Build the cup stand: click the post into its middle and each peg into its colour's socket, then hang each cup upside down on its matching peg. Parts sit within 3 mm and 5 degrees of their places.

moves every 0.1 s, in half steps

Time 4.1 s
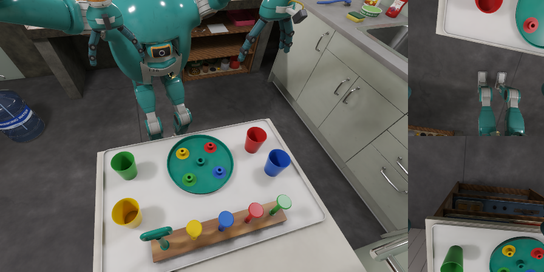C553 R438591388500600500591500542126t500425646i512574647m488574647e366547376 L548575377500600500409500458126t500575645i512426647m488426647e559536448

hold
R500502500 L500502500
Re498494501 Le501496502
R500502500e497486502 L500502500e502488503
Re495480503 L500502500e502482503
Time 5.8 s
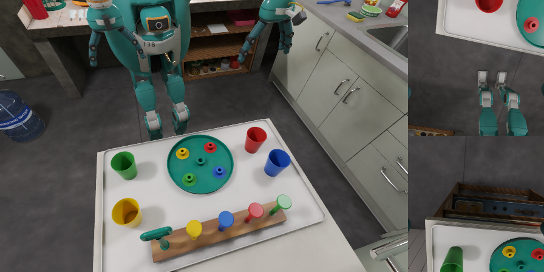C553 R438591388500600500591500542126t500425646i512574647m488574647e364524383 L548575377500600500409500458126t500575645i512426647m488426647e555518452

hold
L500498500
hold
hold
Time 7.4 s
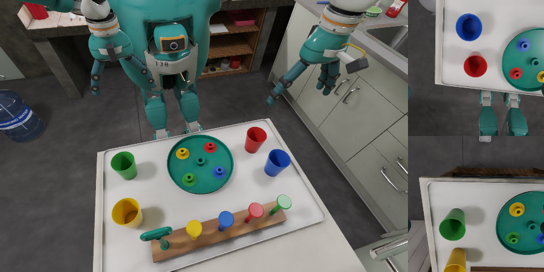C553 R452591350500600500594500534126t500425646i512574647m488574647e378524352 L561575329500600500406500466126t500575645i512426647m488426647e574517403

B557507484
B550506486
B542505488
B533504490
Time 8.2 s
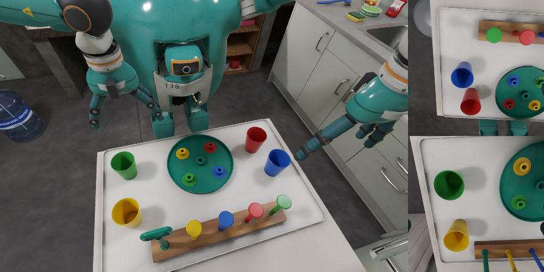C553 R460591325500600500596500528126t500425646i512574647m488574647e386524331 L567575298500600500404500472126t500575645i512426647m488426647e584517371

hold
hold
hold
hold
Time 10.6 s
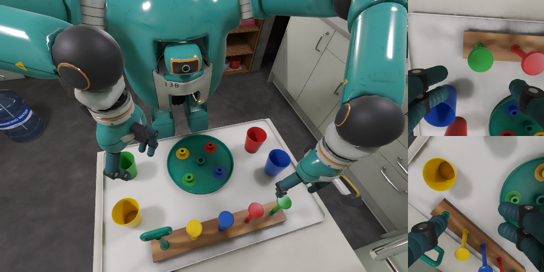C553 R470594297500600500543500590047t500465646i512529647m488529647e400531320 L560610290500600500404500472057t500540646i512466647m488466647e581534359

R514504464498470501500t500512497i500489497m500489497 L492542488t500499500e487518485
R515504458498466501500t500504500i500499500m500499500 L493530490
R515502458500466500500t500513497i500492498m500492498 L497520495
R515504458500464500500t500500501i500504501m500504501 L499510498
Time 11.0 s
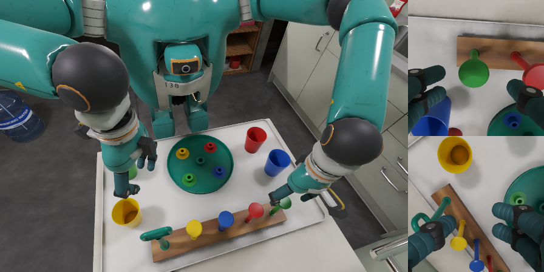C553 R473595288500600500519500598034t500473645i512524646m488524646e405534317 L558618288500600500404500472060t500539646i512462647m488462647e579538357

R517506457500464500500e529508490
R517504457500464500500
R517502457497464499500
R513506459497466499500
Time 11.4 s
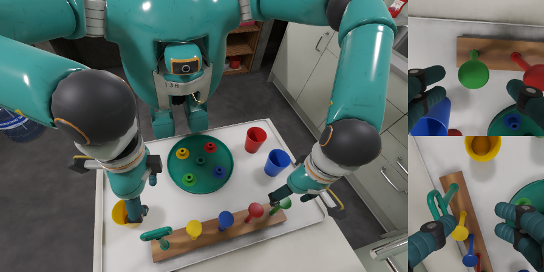C553 R477596278500600500491500600037t500472645i512526646m488526646e412537315 L558618288500600500404500472060t500539646i512462647m488462647e579538357

R512504465500468500500
R511502473500476500500
R506502481499486498500
R503500491497492499500
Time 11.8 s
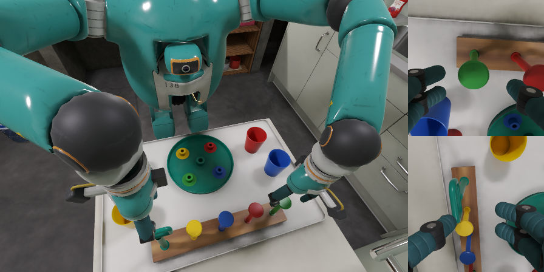C553 R479596272500600501473500596038t500472646i512527646m488527646e417539313 L558618288500600500404500472060t500539646i512462647m488462647e579538357

hold
R501500502500500500500
hold
R501502497t500504500i500496500m500496500
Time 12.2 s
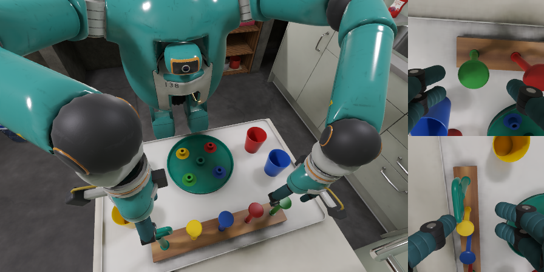C553 R479597272500600500472500596038t500472646i512527646m488527646e417539313 L558618288500600500404500472060t500539646i512462647m488462647e579538357

R504510488t500505500i500495500m500495500
R507522478t500505500
R508532473t500505500i500495500m500495500
R509540474500502500500t500505500i500495500m500495500
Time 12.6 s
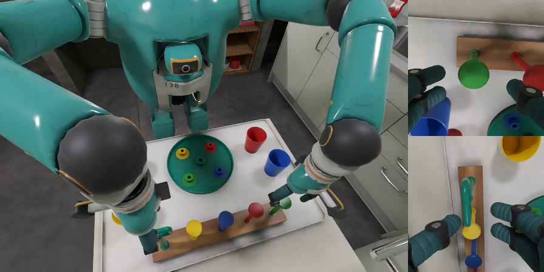C553 R480601268500600500472500596028t500477646i512522646m488522646e421542312 L558618288500600500404500472060t500539646i512462647m488462647e579538357

R505548482t500505500i500495500m500495500e515520494
R503556493t500505500i500495500m500495500e507520495
R501572497t500505500i500495500m500495500e499532496
R500588500t500505500i500495500m500495500e500542493
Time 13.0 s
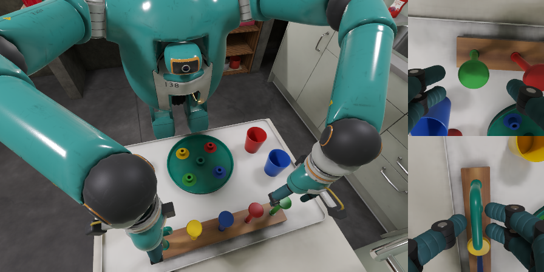C553 R481614266500600500473500596016t500483645i512516647m488516647e423548311 L558618288500600500404500472060t500539646i512462647m488462647e579538357

R500590500t500505500i500495500m500495500e501544494
R500580500t500505500i500495500m500495500e504540495
R500558500t500505500i500495500m500495500
R501540502t500501500i500499500m500499500
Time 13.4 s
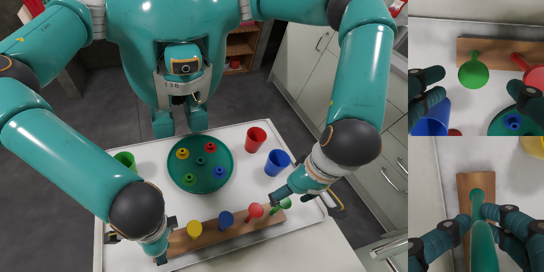C553 R481631266500600500473500596007t500487646i512512647m488511647e424556310 L558618288500600500404500472060t500539646i512462647m488462647e579538357

R500518500t500504498i500497499m500498499
Rt500507496i500495497m500496497
R500512500t500509496i500493497m500494497
Rm500495498
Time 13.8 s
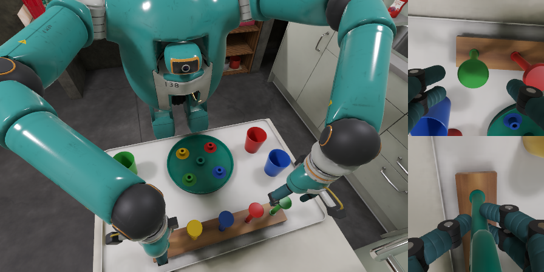C553 R481632266500600500473500596006t500488645i512512646m488511646e424557310 L558618288500600500404500472060t500539646i512462647m488462647e579538356

Rt500507497
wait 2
R498494501
R498478501
R501466504
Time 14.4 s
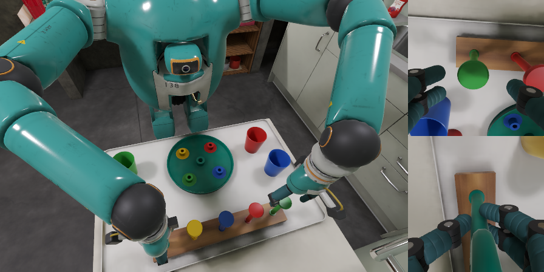C553 R481631266500600501473499596006t500488645i512511646m488511646e423557310 L558618288500600500404500472060t500539646i512462647m488462647e579538356

R505462511
R508476526
R516490540
R524496559e492482503
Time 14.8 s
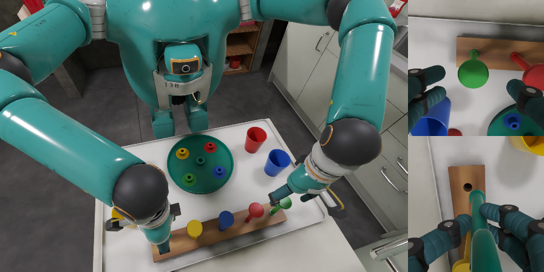C553 R483625271500600500473500596006t500488645i512511646m488511646e421553310 L558618288500600500404500472060t500539646i512462647m488462647e579538357

R530496579
R532496589
R533498587
R529496574
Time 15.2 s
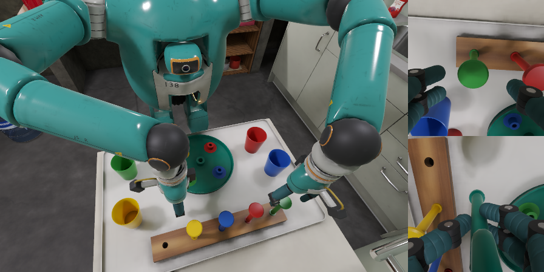C553 R490624289500600499473501596006t500488645i512511646m488511646e421550311 L558618288500600500404500472060t500539646i512462647m488462647e579538357

R523496562503500501500
R516498545e512490499
R515498536
R517498546
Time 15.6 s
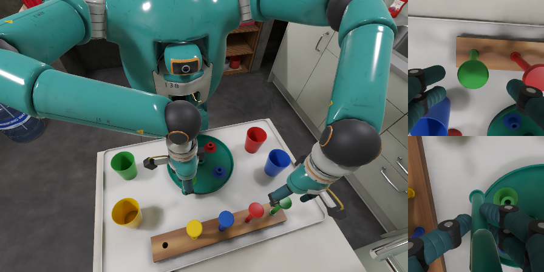C553 R495623300500600500473500596006t500488645i512511646m488511646e423548311 L558618288500600500404500472060t500539646i512462647m488462647e579538356

R523498562
R530500579
R533500587
R531502583e541490503
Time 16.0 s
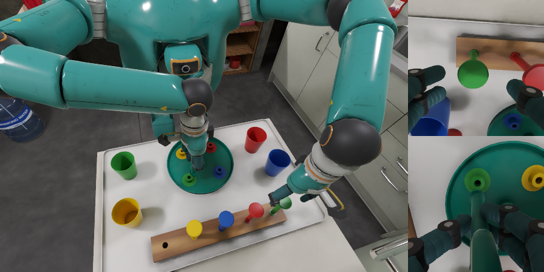C553 R501623317500600500473500596006t500488645i512511646m488511646e429547311 L558618288500600500404500472060t500539646i512462647m488462647e579538357

R528504576
R520502557
R512502538501500502500
R505500518
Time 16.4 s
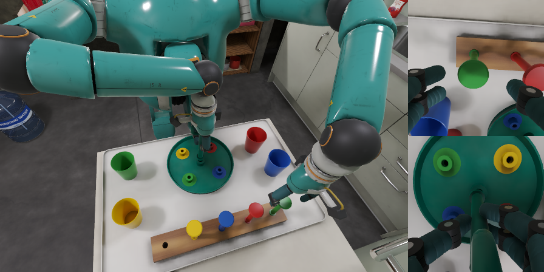C553 R505623330500600500473500596006t500488645i512511646m488511646e436546312 L558618288500600500404500472060t500539646i512462647m488462647e579538356

hold
hold
hold
R499502498501502497500
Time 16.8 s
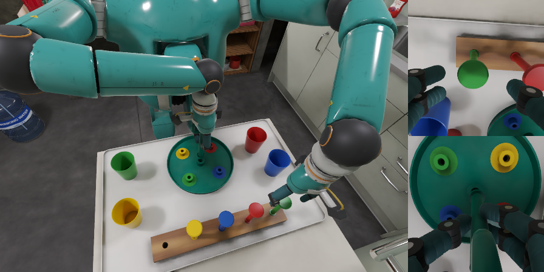C553 R506623331500600501473500596006t500488645i512511646m488511646e436546312 L558618288500600500404500472060t500539646i512462647m488462647e579538356

R499504498501508497500
R498504497502512496500
R497504495502514496500
R497504495502512496500
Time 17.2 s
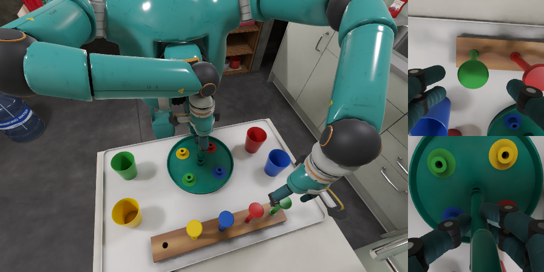C553 R505624330503600502482499598006t500488645i512511646m488511646e434547311 L558618288500600500404500472060t500539646i512462647m488462647e579538357

R499504498502508496500
R500504500
R500506500
R500508500
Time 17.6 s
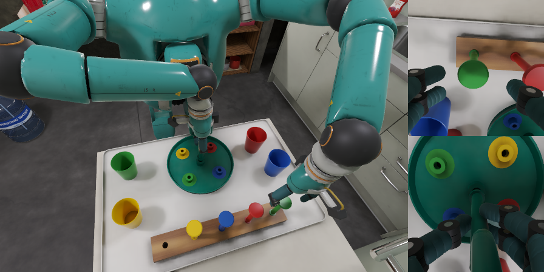C553 R505625330505600502484498599006t500488645i512511646m488511646e433548311 L558618288500600500404500472060t500539646i512462647m488462647e579538357

R500510500
R500512500
R502514499
R502516499
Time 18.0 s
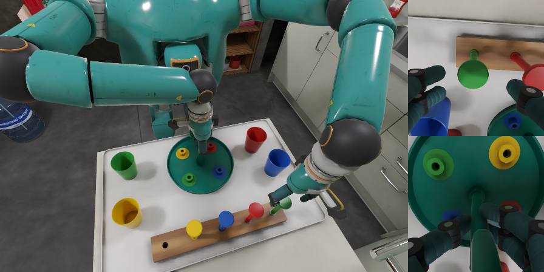C553 R505628330504600502484498599006t500488645i512512647m488511646e433549311 L558618288500600500404500472060t500539646i512462647m488462647e579538357

R500516500
R500510500
R500504500500500500500
hold
hold
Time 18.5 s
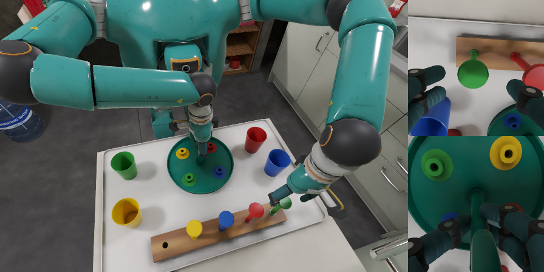C553 R505630330504600502484498599006t500488645i512512647m488511646e434550311 L558618288500600500404500472060t500539646i512462647m488462647e579538357

R497508499
R496514501
R494518502
R493522500
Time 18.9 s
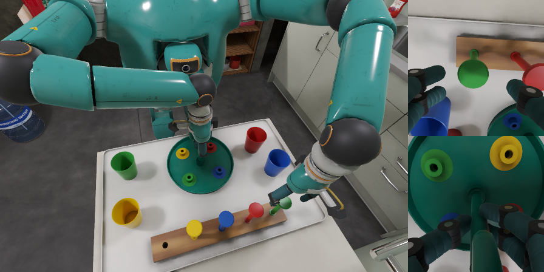C553 R505630330504600502484499599005t500488645i512511646m488510646e433551311 L558618288500600500404500472060t500539646i512462647m488462647e579538357

R494528499499502503500
R493530500
R493532500500500500500
hold
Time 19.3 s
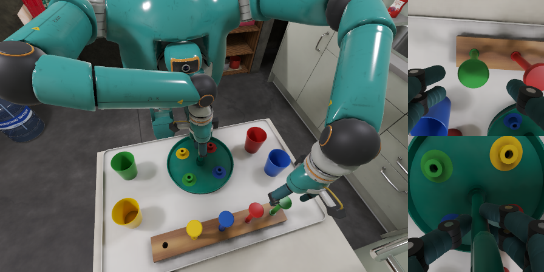C553 R505631330504600502484498599005t500489645i512511646m488511646e434551311 L558618288500600500404500472060t500539646i512462647m488462647e579538356

hold
R496516501t500504499i500497499m500497499 L501506497t500495500i500505500m500505500
R500506500500502500500t500501500i500499500m500499500e503494501 L502514499
R500504500t500499500i500502500m500502500e501494502 L503524501t500495500i500505500m500505500
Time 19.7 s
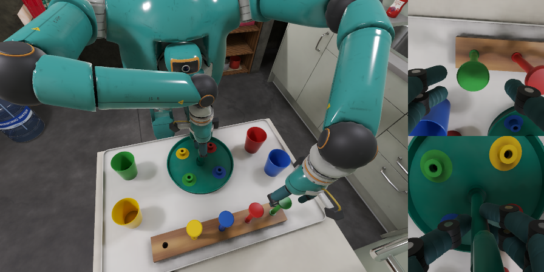C553 R505630330503600503485498599006t500488645i512512646m488511646e435550311 L558620288500600500404500472054t500536646i512465647m488465647e579539356

Rt500497500i500503500m500503500 L504526502t500495500i500505500m500505500
Rt500496500i500504500m500504500 L501524502t500495500i500506500m500506500
R498502501t500492500i500508500m500508500 L501518502500502500500t500495500
R498490501t500484500i500517500m500517500 L500510500t500494500i500506500m500506500
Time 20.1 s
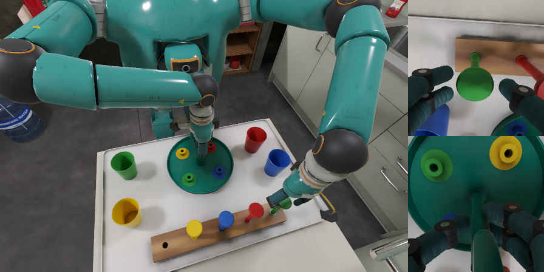C553 R505630330503600502485498599015t500484645i512516647m488515646e435550311 L559625288500600500404500473043t500531646i512471647m488471647e579541356

R498474501t500477500i500522500m500523500 Lt500494500i500506500m500506500
R498450501 Lt500494500i500506500m500506500
R500430500 Lt500494500i500506500m500506500
R500418500 Lt500499500i500506500m500501500
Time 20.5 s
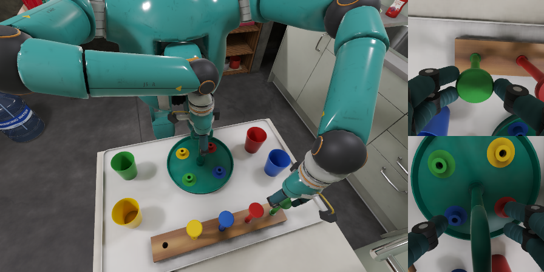C553 R505620330504600502485498599057t500462645i512537647m488536646e433544312 L559625288500600500404500473032t500526646i512476647m488476647e579541356

R500414500500498500500e491450511 Lt500495498i500504498m500504498
R500420500e494452512 Lt500487496i500509497m500510497
R500430500e495462511 Lt500481493i500512496m500514496
R500448500 Lt500485495i500510497m500511497
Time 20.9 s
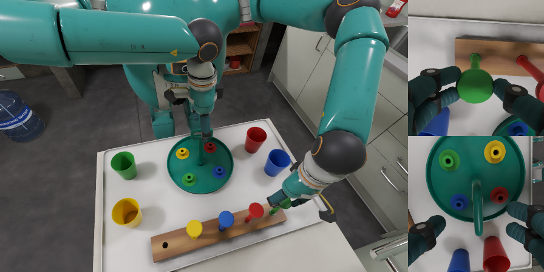C553 R505602330504600502484499599060t500461645i512538647m488538646e431534314 L559625288500600500404500473030t500524646i512478647m488477647e579542356

R501468502 Lt500485495i500511497
R500486500
hold
hold
